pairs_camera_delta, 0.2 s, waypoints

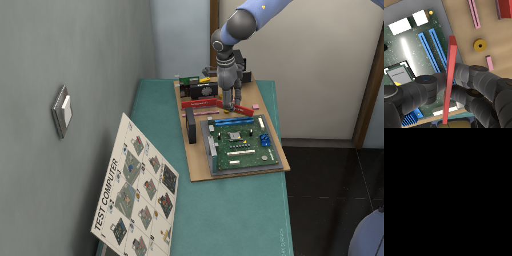R 141 -81 1648, 16 75 64, 28 -66 69, 1, tips 0 -11 176, 15 12 177, -15 12 177. Base. Camera 1939, -3 -74 -67

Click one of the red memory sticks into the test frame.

position x=-4 y=+17 z=+8 rotation rx=+1.1 ry=-11.6 rz=-21.6 grip=-1 thumb thumb_x=+0 thumb_y=+24 thumb_z=-13 index index_x=+0 index_y=-19 index_z=-9 middle middle_x=+0 middle_y=-19 middle_z=-9 | base forward=+0 left=+0 turn_left=+0.0
